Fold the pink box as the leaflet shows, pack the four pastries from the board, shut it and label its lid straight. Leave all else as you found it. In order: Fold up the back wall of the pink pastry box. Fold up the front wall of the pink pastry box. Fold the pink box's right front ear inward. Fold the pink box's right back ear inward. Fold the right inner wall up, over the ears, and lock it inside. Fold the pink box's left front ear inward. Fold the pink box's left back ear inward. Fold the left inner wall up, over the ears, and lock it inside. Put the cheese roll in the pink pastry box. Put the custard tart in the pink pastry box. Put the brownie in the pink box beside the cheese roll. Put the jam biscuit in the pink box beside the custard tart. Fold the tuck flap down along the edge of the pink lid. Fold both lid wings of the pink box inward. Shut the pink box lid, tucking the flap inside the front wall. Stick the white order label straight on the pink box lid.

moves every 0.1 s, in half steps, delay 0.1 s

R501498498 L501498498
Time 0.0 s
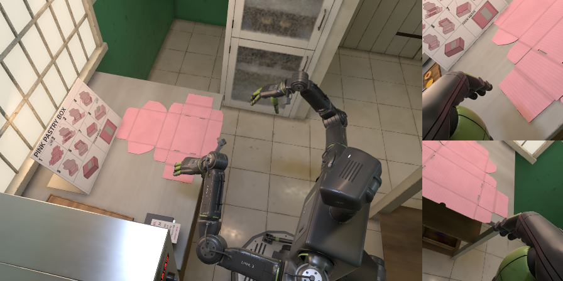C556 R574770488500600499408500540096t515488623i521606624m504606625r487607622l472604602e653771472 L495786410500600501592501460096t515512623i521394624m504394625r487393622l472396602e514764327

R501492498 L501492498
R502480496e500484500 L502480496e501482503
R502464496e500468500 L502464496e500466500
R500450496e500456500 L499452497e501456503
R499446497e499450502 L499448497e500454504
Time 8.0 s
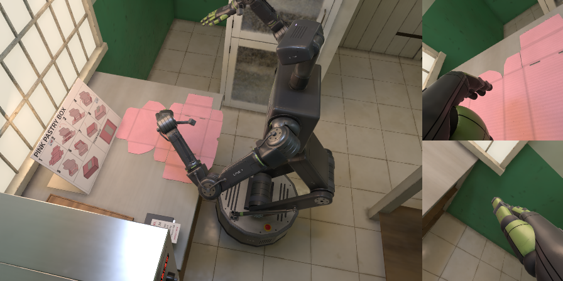C556 R526748594500600499402500521028t556604574i526640601m505653602r483642601l460624585e606749593 L466788467487598514508515401096t515512623i521394624m504394625r487393622l472396602e517775386

L495508444511530535500e539520455
Rl500501499 L494504445511524535500e538514456
L494500450510520534500e536510460
L495498453506518532500e532508464
Rl500501498 L495496457504516531500
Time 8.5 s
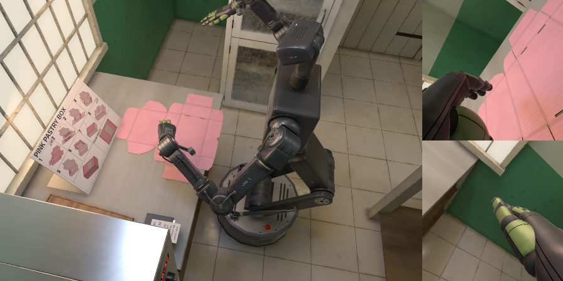C556 R526748594500600499402500521028t556604574i526640601m505653602r483642601l460623585e606749593 L463789453461588529479522405096t515512623i521394624m504394625r487393622l472396602e527779374

L497494462503514529500
L498494468503510524500
Rl500501499 L498496472502508519500
L499496479501506516500
Rl500502498 L500494487502504510500
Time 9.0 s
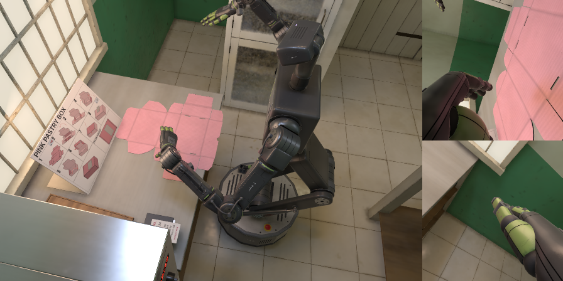C556 R526748594500600499402500521028t556604574i526640601m505653602r483642601l460623586e606749593 L461787446446576535466518408096t515512623i521394624m504394625r487393622l472396602e533779368

Rl500502498 L502496492500502504500
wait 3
Rl500499501
hold
Rl500499501 L502496496
hold
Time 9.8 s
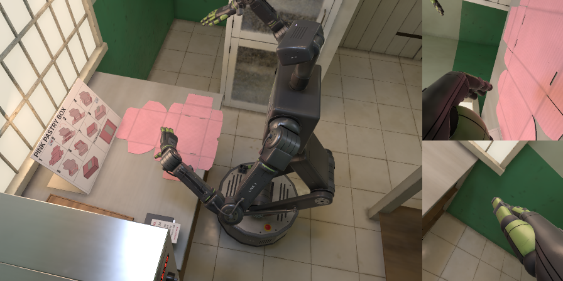C556 R526748594500600499402500521028t556604574i526640601m505653602r483642601l460623585e606749593 L461787445445575535465517408096t515512623i521394624m504394625r487393622l472396602e534779367

Rr500499500
Rr499503496
hold
R496500494495502497500 L502502496
R485508486484506492500 L502510496
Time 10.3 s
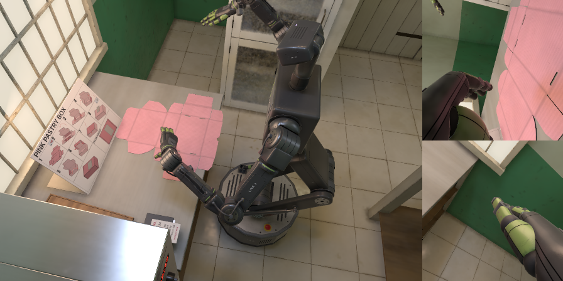C556 R526748593501600498402501522028t556604574i526640601m505653602r483642602l460623585e606748593 L461787445445575535465517408096t515512623i521394624m504394625r487393622l472396602e534779367

R475516478473510486500r500503496 L501516498
R472518477469512486500 L501520498
R472518479469514486500e479478505 L501520498
R474518480469514486500e462504501 L501518498
R473520477469512486500 L501518498
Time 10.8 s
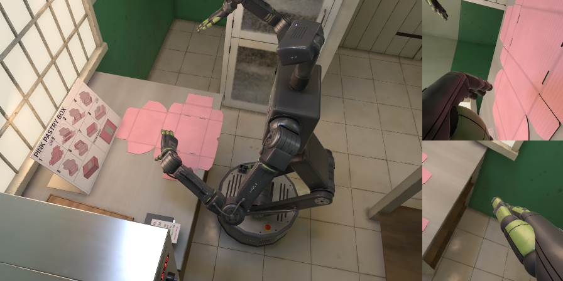C556 R518753587512594469407522529028t556604574i526640601m505653602r483642601l460623585e601740595 L461792445445575535465517408096t515512623i521394624m504394625r487393622l472396602e535781367

R472522475470512485500 L503518499
R472520475470512485500 L503518499
R472520475470510485500 L502518496
R474520476471510486500 L502518496
R474520476471512486500i501503496 L501518498
